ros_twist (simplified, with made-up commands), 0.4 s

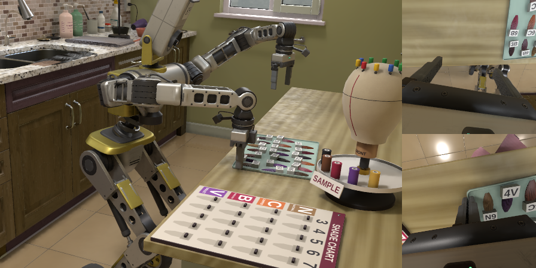R 527 -151 18, 0 0 -100, -33 94 0, 2. L 406 343 180, 0 0 -100, 0 -100 0, 110. Base. Camera 1226 -1395 568, -54 79 -31, 82 58 5

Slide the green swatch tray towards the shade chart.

right_twist: {linear: {x: -0.012, y: -0.143, z: 0.000}, angular: {x: 0.01, y: 0.00, z: -0.11}}
right_gripper: {position: 0.000}
left_twist: {linear: {x: 0.000, y: 0.000, z: 0.000}, angular: {x: 0.00, y: 0.00, z: 0.00}}
left_gripper: {position: 0.110}
cmd_vel: {linear: {x: 0.000, y: 0.000}, angular: {z: 0.000}}
